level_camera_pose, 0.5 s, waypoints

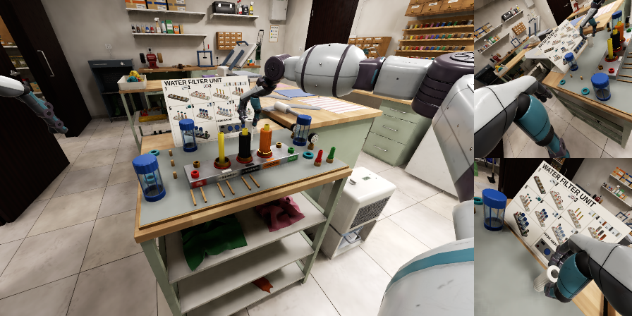R 57 286 787, 0 100 -1, -67 1 74, 35, tips 22 29 153, 34 86 155, 9 84 154. L -445 166 343, 1 100 1, -14 1 -99, 119, tips 21 14 152, 30 -130 154, 6 -130 154. Camera 392, 0 52 85, 100 0 0
R514571447500600499433501574035t500500500i500500500m500500500 L389542336501600501486501401119t500500500i500500500m500500500

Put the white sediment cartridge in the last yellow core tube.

R514568445500600499433501574018t501513498i499493499m499495498
